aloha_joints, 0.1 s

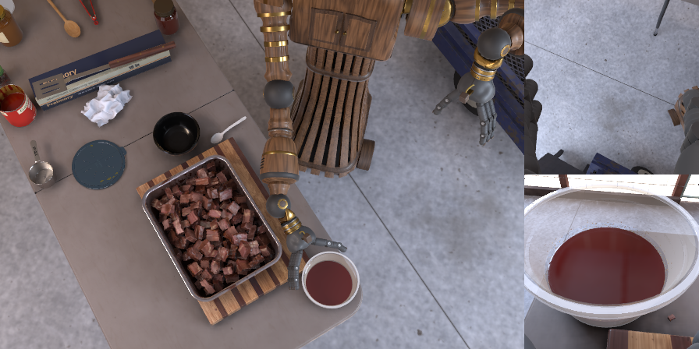R joints 44 -15 35 59 -37 4, 796 103 931, 61 72 -34, 78 -62 11, 126, tips 0 -99 128, 23 98 132, 0 98 132, -23 98 132. L joints 33 105 134 -76 82 -76, 415 371 1319, 50 -2 -87, -43 -87 -23, 126, tips 0 76 145, 23 -74 147, 0 -74 147, -23 -74 147. Torso joints 815. Camera 1275 69 2868, -35 -10 -93, -25 97 -1
[0.582, 1.825, 2.344, -1.333, 1.427, -1.331, 1.00, 0.000, 0.076, 0.145, 0.023, -0.074, 0.147, 0.000, -0.074, 0.147, -0.023, -0.074, 0.147, 0.765, -0.268, 0.613, 1.026, -0.644, 0.067, 1.00, 0.000, -0.099, 0.128, 0.023, 0.098, 0.132, 0.000, 0.098, 0.132, -0.023, 0.098, 0.132, 0.815]

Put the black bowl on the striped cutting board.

[0.581, 1.827, 2.344, -1.332, 1.425, -1.331, 1.00, 0.000, 0.076, 0.145, 0.023, -0.074, 0.147, 0.000, -0.074, 0.147, -0.023, -0.074, 0.147, 0.799, -0.268, 0.516, 1.105, -0.595, -0.015, 1.00, 0.000, -0.099, 0.128, 0.023, 0.098, 0.131, 0.000, 0.098, 0.131, -0.023, 0.098, 0.131, 0.815]
